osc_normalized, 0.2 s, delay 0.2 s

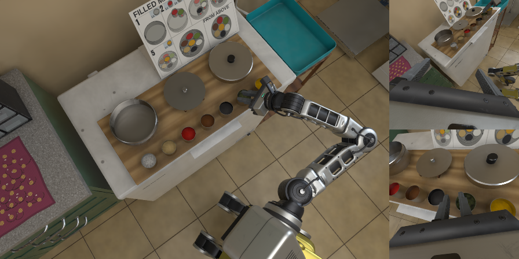R 367 -443 948, 75 0 -67, 0 -100 0, 22. L 352 246 1137, 43 -74 -52, -88 -20 -43, 110. Base. Camera 299 -8 1888, 15 -23 -96, -84 -54 0

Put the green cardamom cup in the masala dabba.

[-0.005, -0.002, -0.095, 0.000, 0.000, 0.000, 0.61, 0.000, 0.000, 0.000, 0.000, 0.000, 0.000, -1.00, 0.000, 0.000, 0.000]
